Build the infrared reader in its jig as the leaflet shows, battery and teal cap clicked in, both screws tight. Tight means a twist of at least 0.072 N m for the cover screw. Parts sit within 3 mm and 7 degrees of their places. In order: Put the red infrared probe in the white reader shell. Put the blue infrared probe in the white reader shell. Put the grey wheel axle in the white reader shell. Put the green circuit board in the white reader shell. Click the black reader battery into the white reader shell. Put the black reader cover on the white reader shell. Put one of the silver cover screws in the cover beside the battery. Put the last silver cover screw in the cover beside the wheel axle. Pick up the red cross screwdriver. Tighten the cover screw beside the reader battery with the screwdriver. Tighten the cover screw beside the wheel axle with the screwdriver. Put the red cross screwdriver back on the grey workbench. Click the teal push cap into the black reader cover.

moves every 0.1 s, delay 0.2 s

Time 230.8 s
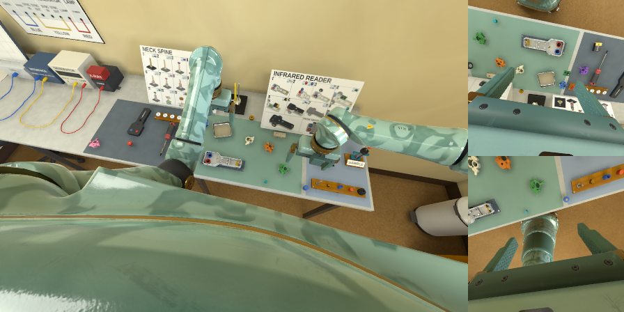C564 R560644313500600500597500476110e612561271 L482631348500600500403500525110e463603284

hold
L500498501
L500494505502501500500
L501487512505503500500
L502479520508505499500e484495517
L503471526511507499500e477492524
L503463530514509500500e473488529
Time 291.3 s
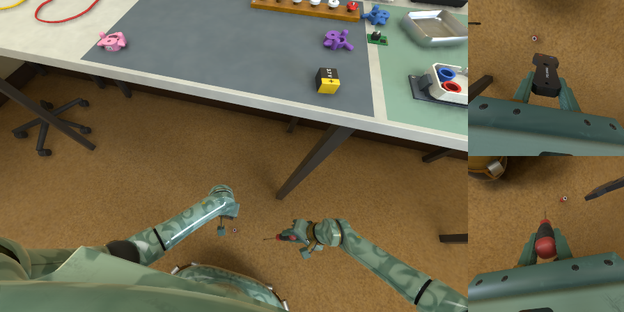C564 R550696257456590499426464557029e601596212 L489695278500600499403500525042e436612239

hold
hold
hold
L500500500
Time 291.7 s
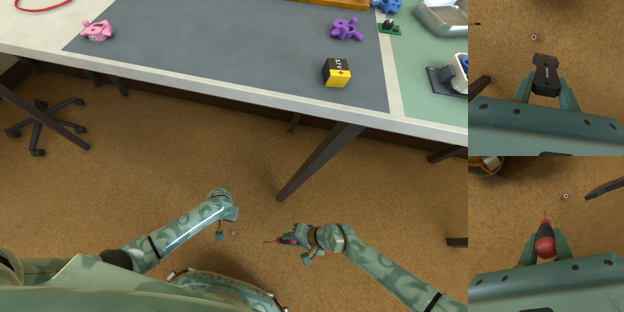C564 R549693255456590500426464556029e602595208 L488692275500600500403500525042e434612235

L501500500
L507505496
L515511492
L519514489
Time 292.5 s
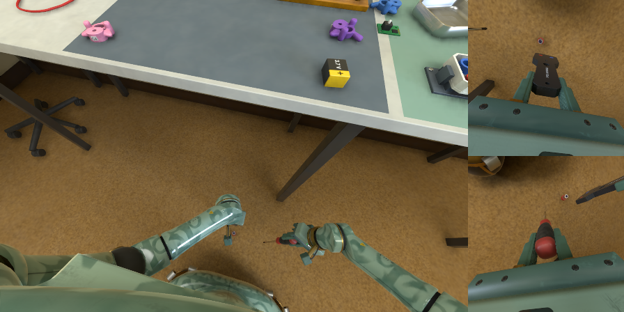C564 R549693254456590499426464556029e602596208 L496697272500600500403500525042e441612236

L506515494
L501516495
L500515497
L499509498
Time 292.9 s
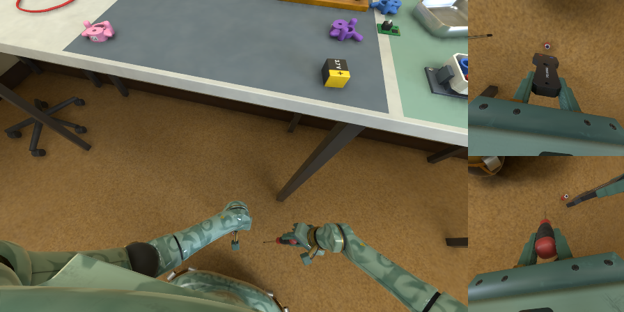C564 R549693254456590499426464556029e602596208 L501704268499600500403500526042e448611239

hold
hold
hold
L499500497
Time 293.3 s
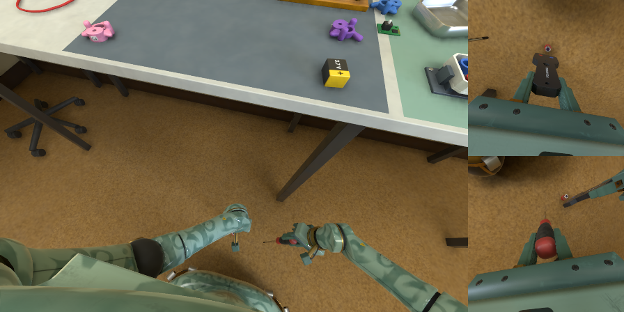C564 R549693254456590499426464556029e602596208 L501708268500600500403500526042e449611240

L498501494
L498501493
L499500494
L499498496
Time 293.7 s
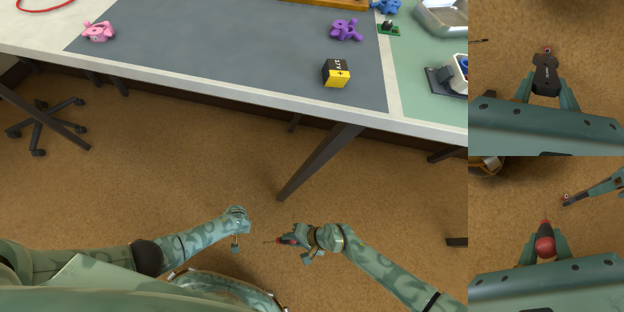C564 R549693254456590499426464556029e602596208 L500709266500600500403500526042e449611240

L499497496500500501500
L499497496
L499497496
L498498496
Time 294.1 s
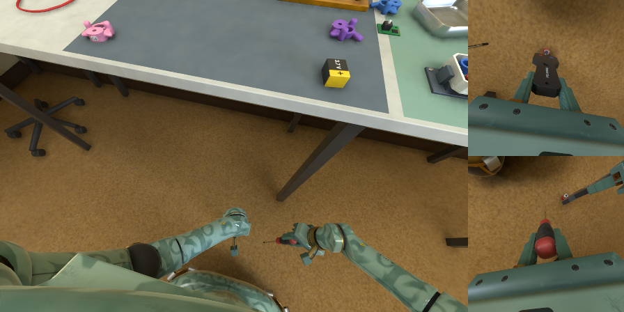C564 R549693254456590499426464556029e602596208 L500708264499600500403499526042e448611238

L499498495
L499498495
L499498495
L499498495
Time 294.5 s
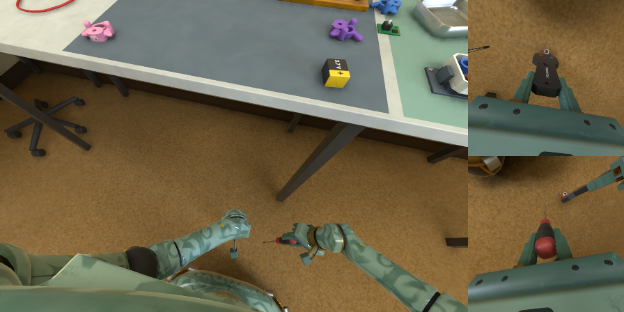C564 R549693254456590499426464556029e602596208 L499707262499600500403499526042e447611236

L499499495
L499499495
L499500496
L498500496
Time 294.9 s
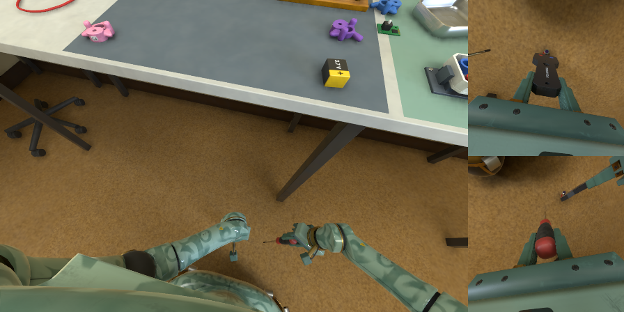C564 R549693254456590499426464556029e602596208 L499707260499600500403499526042e446611234

L498500497
L499499498
hold
hold
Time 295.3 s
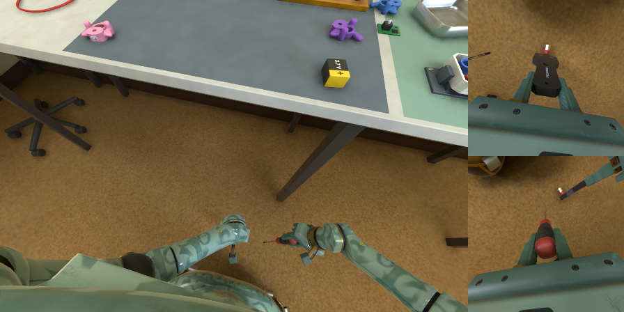C564 R549693254456590499426464556029e602596208 L499707259499600500403499526042e445611233

hold
R494502499501500500500 L492496501500504500500
R487504497502501500500 L485492502500509500500e480501501
R482505496503501500500 L485493501500519500500
R482505496 L489497500500528500500
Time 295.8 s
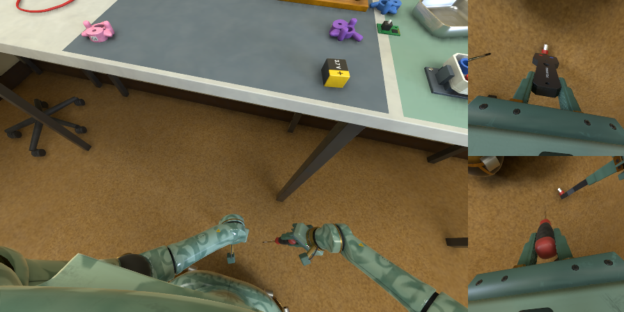C564 R548694254456590500426463556029e601596208 L496706259499600500404499529042e444611233

R483506496502500500500 L493499498500533501500
R483506496503500500500 L494500497499534501500
R484505496503501500500 L495500497499534501500
R483505496503501500500 L496500497499534500500
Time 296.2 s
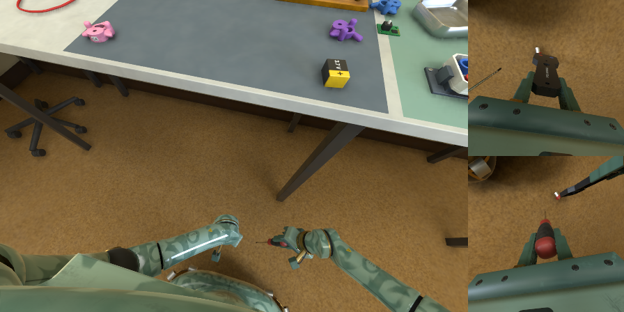C564 R540697252456590503426462555029e597599206 L492705259499600501424499565042e436612236

R483506496 L496500497500534500500e491499516
R483506497502500501500 L496500497500535501500e492499517
R484507497502500501500 L496500497500535501500
R486507498502500500500 L496501497499534501500
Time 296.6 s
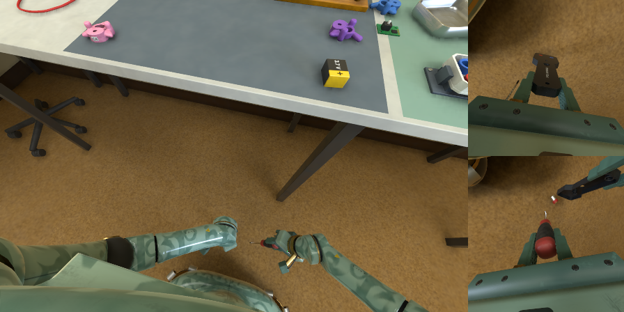C564 R533700251456589507427460555029e592602204 L490705258498600501465499594042e432611241

R488508499 L497503496499532500500
R489509500501500500500 L499505497500528500500
R491510500 L502509497500518500500
R492510500 L505512498500508500500
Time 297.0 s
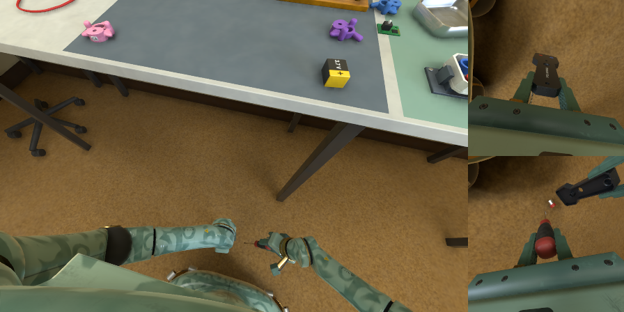C564 R528703250456589509427458554029e587604204 L489706256498600501512499599042e430611247

R493510501 L506513498500503500500
R494511502 L506512499
R493511502 L504507499
R494511502
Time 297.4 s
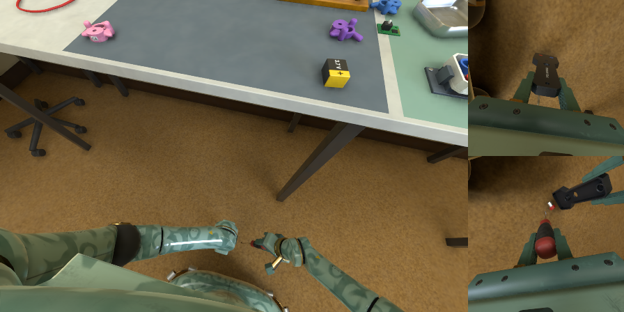C564 R524708251455589509427458554029e582607206 L491712255498600501525499597042e435611249

R493511502
R494510502501500500500
R496506500
hold
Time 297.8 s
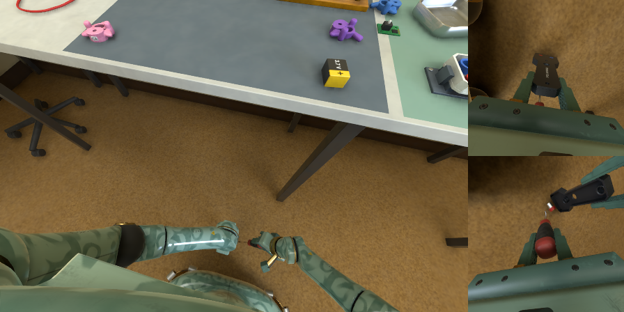C564 R521713252455589509427458553029e576608209 L492713255499600501525499597042e437611249

hold
hold
R498501500 L502502499
R496502500 L504503499
R495503501 L504503500
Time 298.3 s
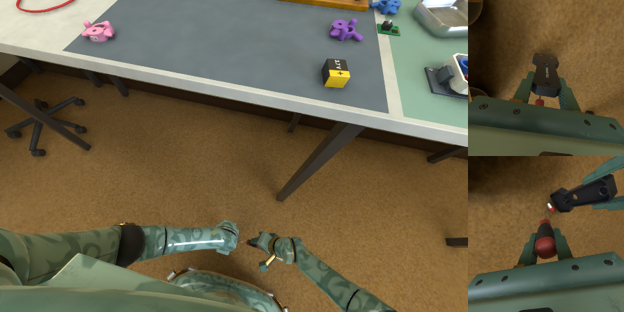C564 R521714252455589510427457553029e574609209 L492713255499600501525499597042e437611249

R496503501 L502503500
R496503501 L501503500
R496503500 L500502500
R495503500 L500502500500499500500
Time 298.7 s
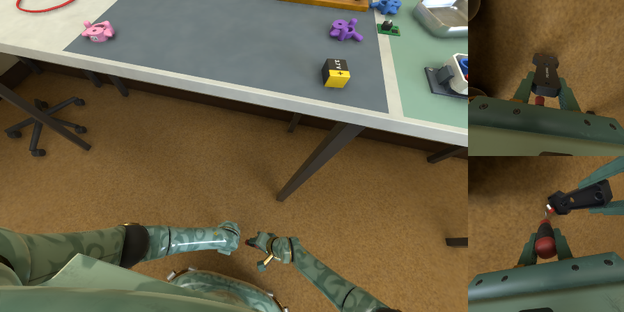C564 R519715252455589510427457553029e572610211 L493714255499600501525499597042e440611248

R496503500
hold
hold
hold
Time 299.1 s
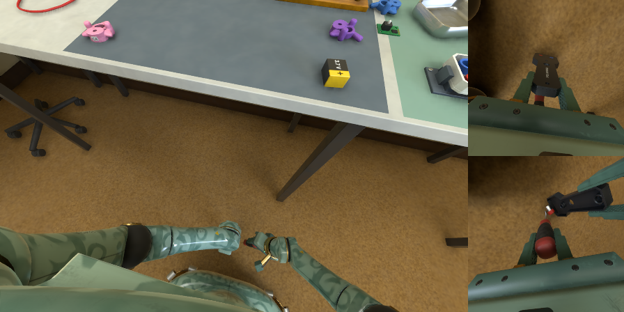C564 R517717252455589510427457553029e569610212 L493715255498600501524500597042e441611248

hold
R498499501
R497499501
R497500501
R497500501
